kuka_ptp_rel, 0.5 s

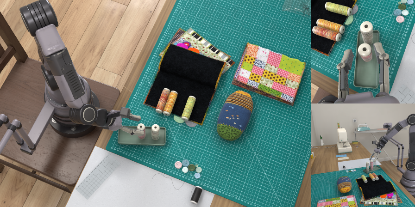R joints 40 -1 135 64 50 -122, 315 -88 99, 63 37 -69, 56 -82 8, 37. Camera 586 -585 1550, -16 37 -92, 92 39 0

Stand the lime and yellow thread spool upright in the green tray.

PTP_REL {A1 -17.50, A2 -6.96, A3 -4.69, A4 -21.17, A5 -13.00, A6 17.44}
